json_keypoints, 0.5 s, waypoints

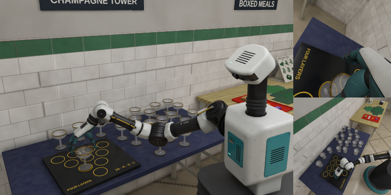R 593 -512 165, 0 0 -100, 100 5 0, 96, tips 15 -12 123, 21 105 125, 4 107 125, -12 107 121, -28 105 102. Base. Camera 638 639 825, -30 -90 -33, -95 31 0
{"arm": {"points": [593.4, -511.5, 284.8, 535.4, -514.5, 164.8, 651.2, -508.9, 164.7], "thumb": [15.0, -12.2, 123.0], "index": [21.4, 104.9, 124.5], "middle": [4.0, 106.5, 125.4], "ring": [-12.1, 107.1, 121.5], "little": [-28.2, 104.5, 102.1]}, "base": [0.0, 0.0, 0.000]}

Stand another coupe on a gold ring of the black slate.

{"arm": {"points": [593.4, -512.4, 284.5, 535.3, -515.2, 164.6, 651.1, -509.6, 164.5], "thumb": [15.0, -12.8, 122.5], "index": [21.4, 106.1, 124.4], "middle": [4.1, 107.0, 125.4], "ring": [-12.1, 107.3, 121.4], "little": [-28.2, 104.7, 102.2]}, "base": [-0.2, -1.2, -0.005]}
